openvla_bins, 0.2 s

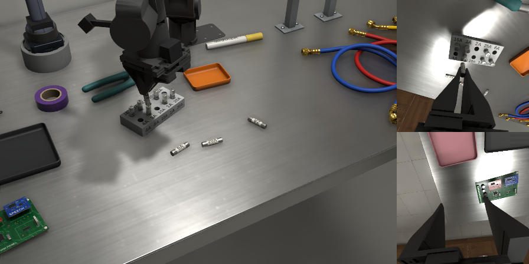R -395 78 648, -2 72 69, 84 -36 40, 75. L -96 -78 879, 11 76 64, 62 -55 56, 9. Camera 610, 1 -75 -66

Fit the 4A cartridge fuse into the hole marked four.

128 128 128 128 128 128 255 120 138 128 127 136 118 0
